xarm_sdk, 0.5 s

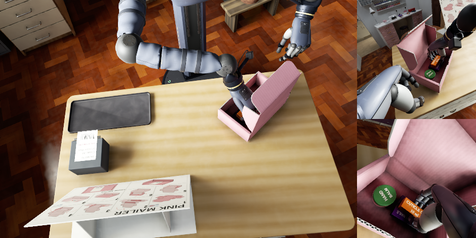R 593 10 38, 0 0 -100, 89 46 0, 22, tips 15 27 124, 20 65 126, 4 65 125, -13 64 122, -27 61 110. L 465 182 137, -8 -37 -93, -98 21 0, 12, tips 15 -27 124, 15 -66 126, 6 -43 74, -10 -40 66, -21 -39 59. Camera 1003 -280 943, -45 4 -89, 28 95 -10
right.set_servo_cartesian([593.1, 10.1, 38.0, -179.9, 0.2, 117.3])
right.set_gripper_position(199)
right.move_thumb(14.9, 27.3, 124.1)
right.move_index(20.5, 65.0, 125.6)
right.move_middle(3.8, 64.6, 125.2)
right.move_ring(-12.8, 63.8, 122.2)
right.move_little(-27.4, 61.0, 109.6)
left.set_servo_cartesian([464.8, 182.4, 137.4, -180.0, -22.3, -102.2])
left.set_gripper_position(109)
left.move_thumb(15.1, -27.5, 124.2)
left.move_index(15.0, -66.2, 125.5)
left.move_middle(5.9, -43.3, 73.9)
left.move_ring(-9.8, -40.2, 65.7)
left.move_little(-21.3, -38.8, 59.4)

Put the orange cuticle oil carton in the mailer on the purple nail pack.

right.set_servo_cartesian([593.2, 10.0, 37.8, -179.9, 0.3, 117.2])
right.set_gripper_position(302)
right.move_thumb(15.1, 21.6, 124.2)
right.move_index(20.4, 70.7, 125.6)
right.move_middle(3.6, 70.1, 125.1)
right.move_ring(-12.8, 71.7, 121.2)
right.move_little(-26.9, 73.2, 109.6)
left.set_servo_cartesian([464.8, 182.5, 137.6, -179.9, -22.3, -102.2])
left.set_gripper_position(111)
left.move_thumb(15.3, -27.1, 124.8)
left.move_index(15.1, -66.3, 124.8)
left.move_middle(5.7, -43.2, 73.7)
left.move_ring(-9.8, -40.5, 66.6)
left.move_little(-21.2, -38.9, 59.4)
